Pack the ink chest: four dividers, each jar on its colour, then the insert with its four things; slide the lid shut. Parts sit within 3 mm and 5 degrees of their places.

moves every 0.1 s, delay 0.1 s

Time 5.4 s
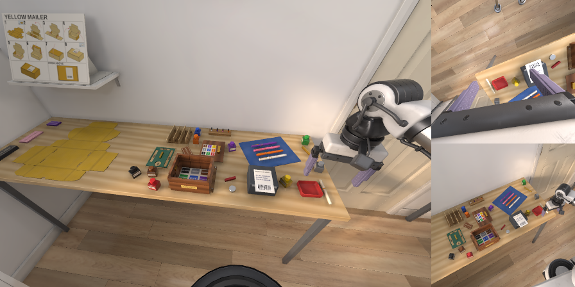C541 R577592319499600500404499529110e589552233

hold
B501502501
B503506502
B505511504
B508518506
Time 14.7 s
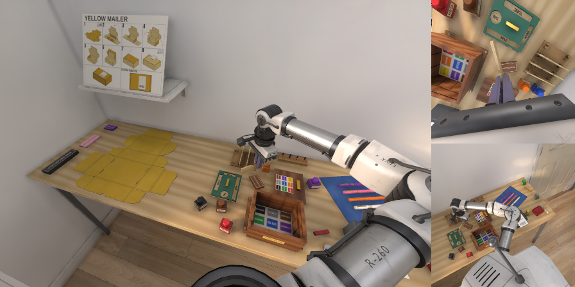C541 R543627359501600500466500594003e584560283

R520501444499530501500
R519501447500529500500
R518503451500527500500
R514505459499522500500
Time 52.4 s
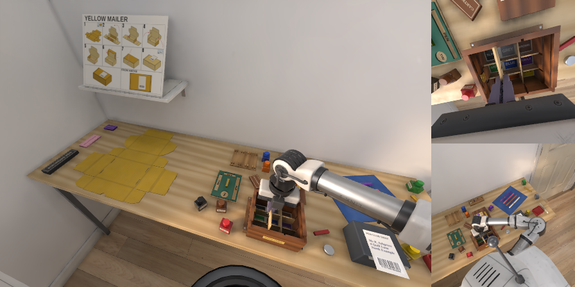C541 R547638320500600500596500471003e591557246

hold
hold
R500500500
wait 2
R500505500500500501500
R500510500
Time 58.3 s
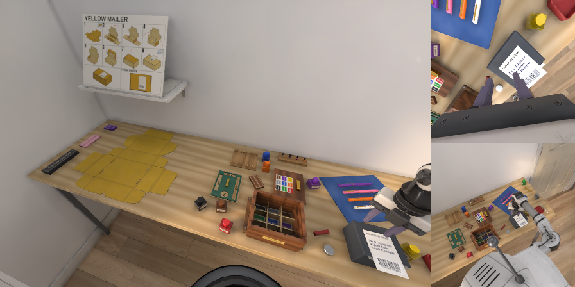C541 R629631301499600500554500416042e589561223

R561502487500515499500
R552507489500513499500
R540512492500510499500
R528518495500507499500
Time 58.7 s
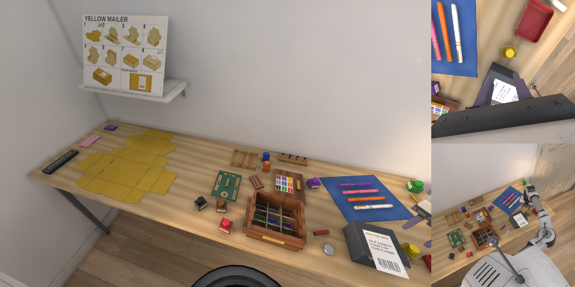C541 R650632296499600500538501407042e591564229

R519521498499504499500
R510521500499502499500
R504516501500501499500
R501510500
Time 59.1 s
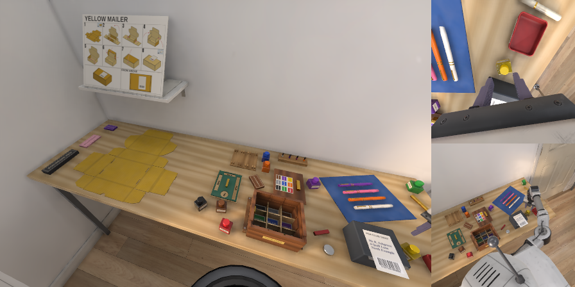C541 R658641294500600500531500405042e593571235

hold
R500500500
hold
hold
hold
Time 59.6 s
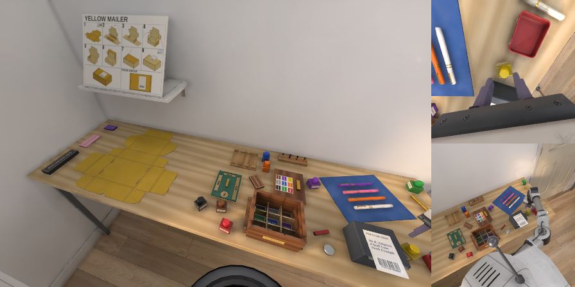C541 R659643294500600500530500405042e593571234

R500506499
R500514498500501501500
R499521498
R499522499
R500519500
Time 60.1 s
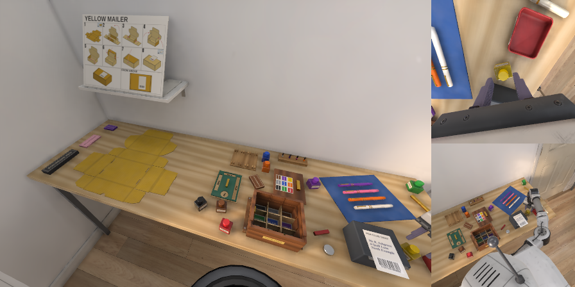C541 R659647294499600500529500404042e593574235

R500513500
R500507500
hold
hold
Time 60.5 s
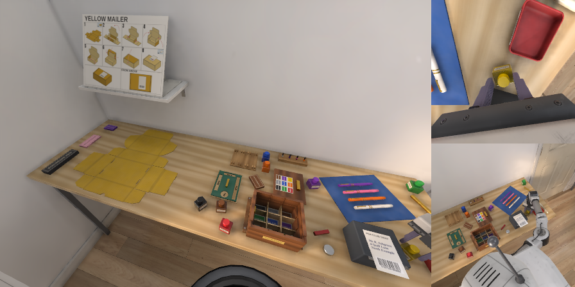C541 R658653294499600500529500404042e593577235

hold
R500500500500500500460
R500500500500500500460
R500500500500500500460
hold
R500500500500500500472
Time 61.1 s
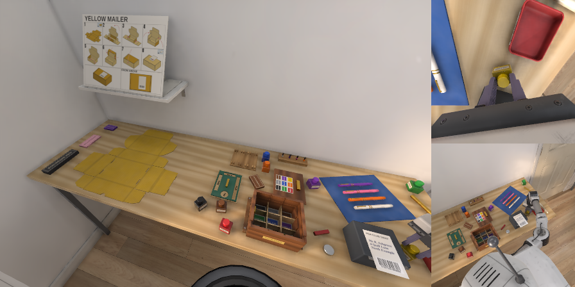C541 R658653294499600500529500404023e594577235

hold
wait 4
R500493500
R500485500
R500471500
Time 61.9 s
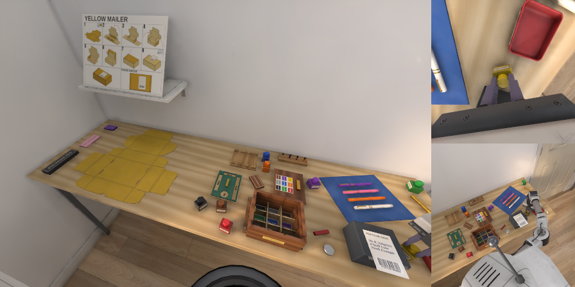C541 R658651294499600500529500404023e593575235

R499460500
R496448501500499500500
R489444501500497500500
R475451502500493500500
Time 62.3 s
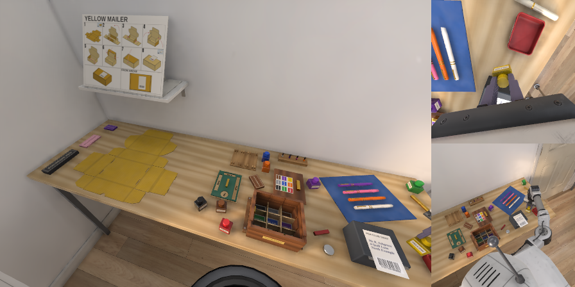C541 R657632294500600500531500405023e592565232

R462464504500489501500
R449480506500485501500
R440492507500482501500e490489472
R435498507500481501500e490492473
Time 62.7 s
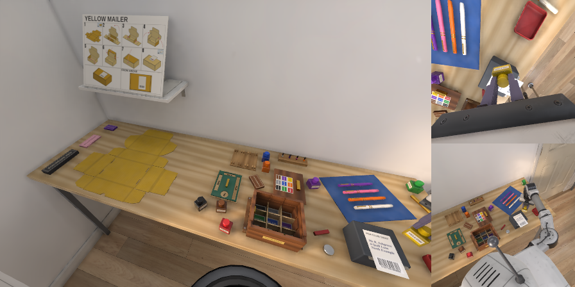C541 R641621296500600500546500411023e589558225

R435500507500481501500e491493478
R435501508500481501500e492493483
R434501508500481501500e494495487
R434501508500481500500
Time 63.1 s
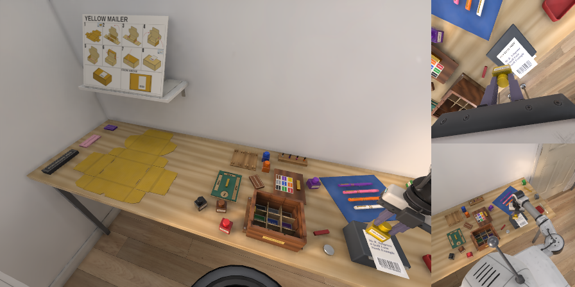C541 R611621299500600500570500429023e585554214

R434500508500481500500
R435501508500481501500
R435500508500481501500
R437501508501482501500
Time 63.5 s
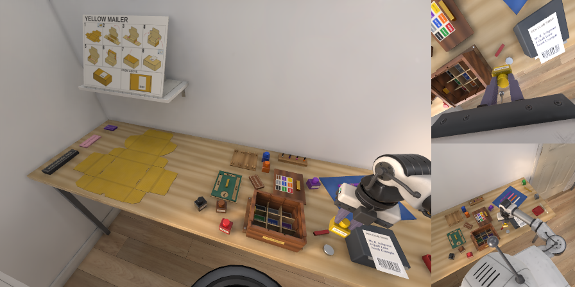C541 R588621302501600499585499447023e584552213

R442503507501484501500
R453505505500487501500
R465508504500489501500
R478510503500493501500
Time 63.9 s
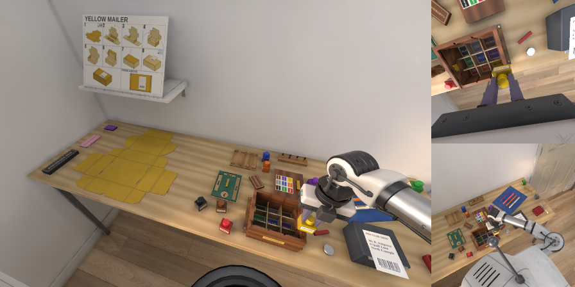C541 R565623304500600500595500468023e585550218

R487511502500496501500
R494507501
hold
hold
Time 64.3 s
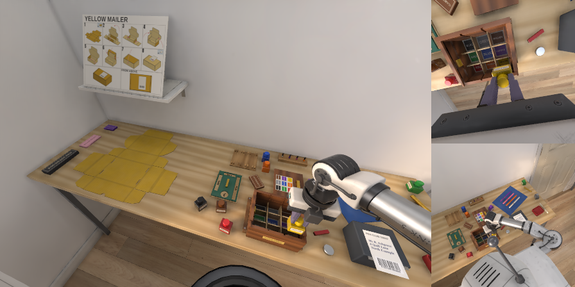C541 R561626305499600500596500471023e586552220

hold
R500506500
R500513500
R500523499
R500529500
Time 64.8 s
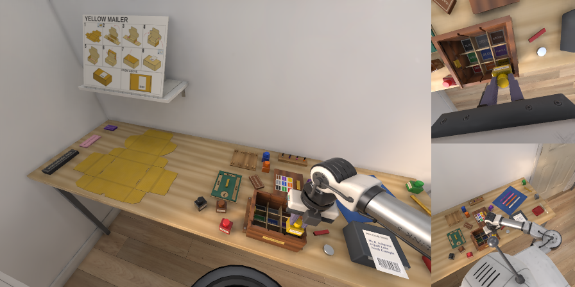C541 R561631305499600500596500471023e587554221

R500531500
R500528500
R500524499
R499521500
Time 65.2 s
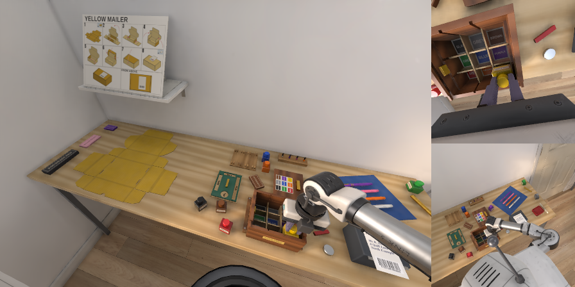C541 R561643305499600500596501471023e589560223

R500519500
R500518500
R500514500
R500509500
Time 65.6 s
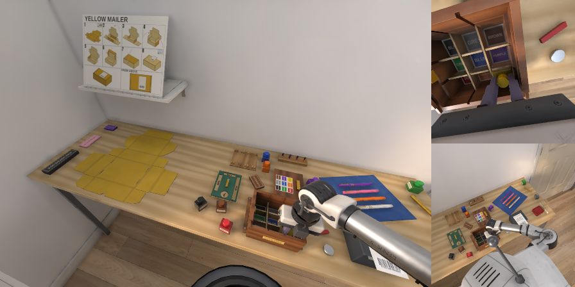C541 R561650305499600500596501471023e590563225

hold
hold
R500501500500500500510
R500501500500500500504
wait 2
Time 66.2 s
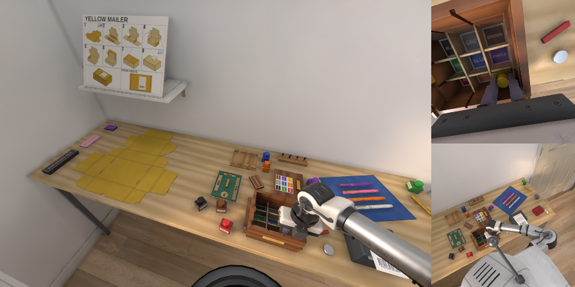C541 R561651305499600500596501471024e591564225

hold
hold
hold
R500494500
R500487500
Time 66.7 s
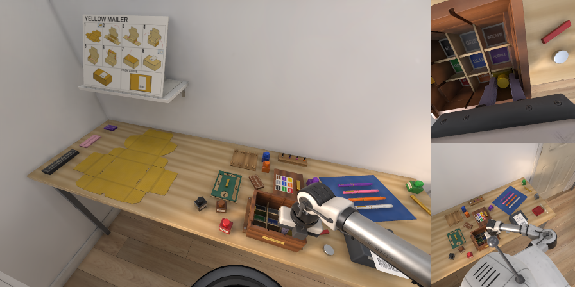C541 R561651305499600500596501471027e590564225

R500474500e496488494
R501465501e495486492
R504463505500499500500e495484495
R509468511500498500515
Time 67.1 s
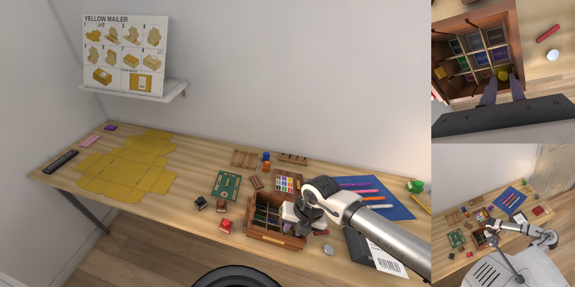C541 R562640305500600500596500471027e589558223

R519477523500496500500
R530485535500494500500
R538493544500493500500
R540498548500492500500
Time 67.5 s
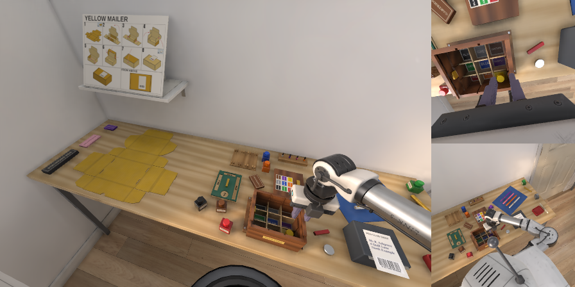C541 R571631316499600500597501478032e590556232

R541500548500492499500
R541500548500492499500
R541500549500492499500
R541501549500492499500
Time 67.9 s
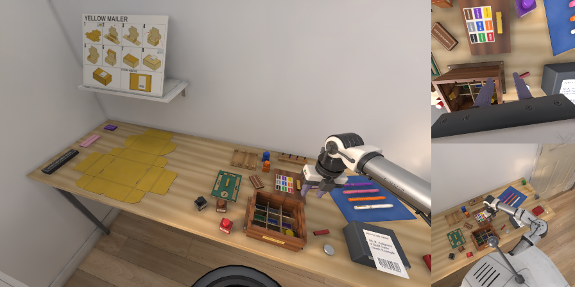C541 R588630335499600500599501489042e592560250

R541503547501492499500
R539505544501492499500
R532509537501493499500
R524513529500495499500
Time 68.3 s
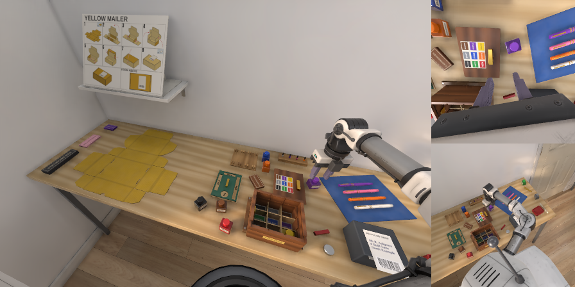C541 R602631352499600500600501499042e591564264

R517518519500497499500
R512521512500498499500
R507521507
R503517504
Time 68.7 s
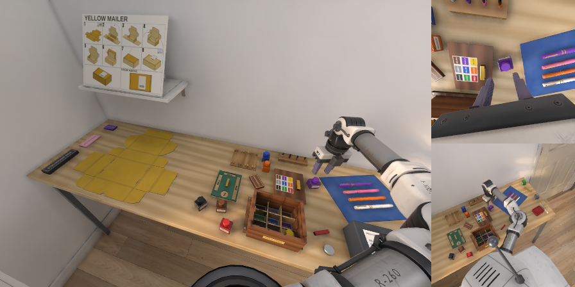C541 R610639361500600500600500504042e589571275

R500509501
hold
hold
R501500500
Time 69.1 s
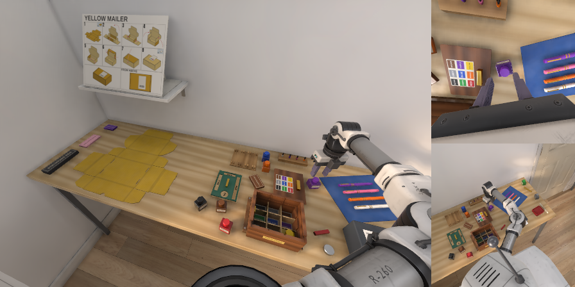C541 R610642362500600500600500504042e589572276

R501501500
R501507501500499500500
R502514501
R503520501
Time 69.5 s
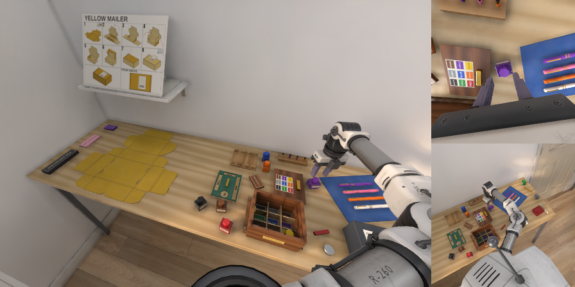C541 R611643362500600500600500505042e589573276

R503521501
R501518500
R500513500
R500507500
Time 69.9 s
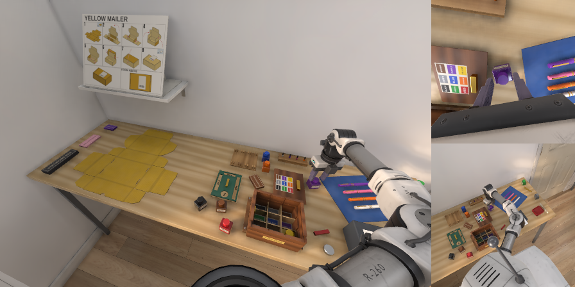C541 R612652362500600500600500505042e589578277

hold
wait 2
R500499500500500500460
R500500500500500500460
R500500500500500500460
